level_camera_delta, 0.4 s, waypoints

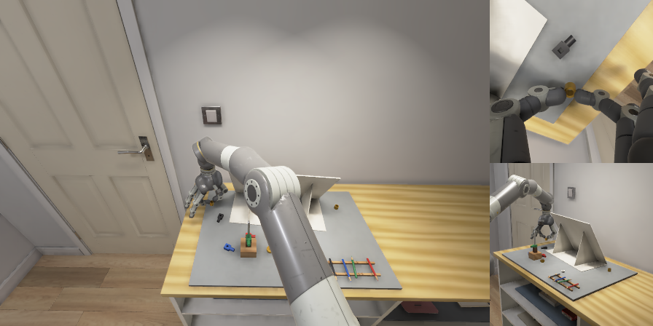R -153 698 652, -3 100 -1, -87 -3 -48, 11, tips 0 -20 158, 30 100 173, 0 14 160, -30 104 172. Base. Camera 1574, 0 59 81, 100 0 0

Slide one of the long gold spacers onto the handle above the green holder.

R510433447500512499489t500504498i500501500m500494497r500497501 B500500501
